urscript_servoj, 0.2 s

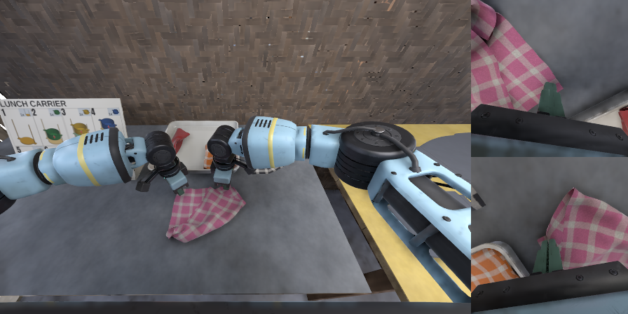R joints 114 3 -103 74 91 -76 -10, 522 34 823, 0 0 -100, -99 16 0, 1. L joints 108 42 -95 102 81 -80 13, 498 197 823, 0 0 -100, 76 65 0, 0. Torso joints 402. Base. Head 0 46. Camera 196 0 1308, 70 0 -72, 0 -100 0
servoj([1.9827, 0.0492, -1.8063, 1.2841, 1.5818, -1.3232, -0.1745]) # right
rq_move(252) # right
servoj([1.8804, 0.7252, -1.6627, 1.7859, 1.4056, -1.3977, 0.2235]) # left
rq_move(255) # left
set_torso([0.402])
set_base([0.000, 0.000, 0.0000])
set_head([0.0009, 0.7987])

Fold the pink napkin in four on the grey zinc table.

servoj([1.9954, 0.0564, -1.7977, 1.2963, 1.5887, -1.3344, -0.1707]) # right
rq_move(255) # right
servoj([1.9102, 0.7270, -1.6782, 1.7938, 1.4266, -1.3980, 0.2276]) # left
